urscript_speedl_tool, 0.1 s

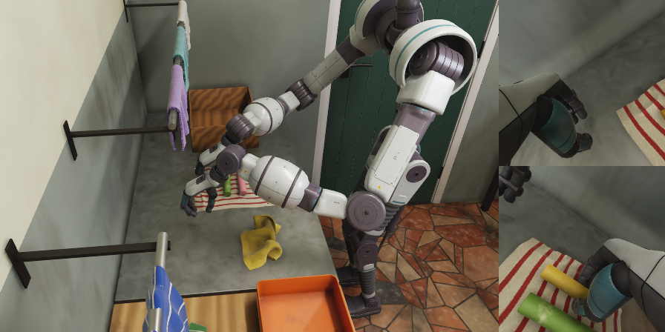R -156 1083 1345, 0 100 0, -100 0 -10, 25, tips 21 36 153, 29 82 155, 6 81 154. L -178 1035 1121, 1 100 0, 99 -1 10, 29, tips 21 -33 153, 30 -83 154, 6 -83 154. Base. Camera 1913, 0 60 80, 100 1 0

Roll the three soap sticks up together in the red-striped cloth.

speedl(in_tool([-0.001, 0.003, 0.014, 0.00, 0.00, 0.00]), a=5) # right
rq_move(232) # right
set_thumb([0.000, 0.000, 0.000]) # right
set_index([0.000, 0.000, 0.000]) # right
set_middle([0.000, 0.000, 0.000]) # right
speedl(in_tool([0.000, 0.000, 0.000, 0.00, 0.00, 0.00]), a=5) # left
rq_move(191) # left
set_thumb([0.000, 0.000, 0.000]) # left
set_index([0.000, 0.000, 0.000]) # left
set_middle([0.000, 0.000, 0.000]) # left
set_base([0.000, 0.000, 0.00])
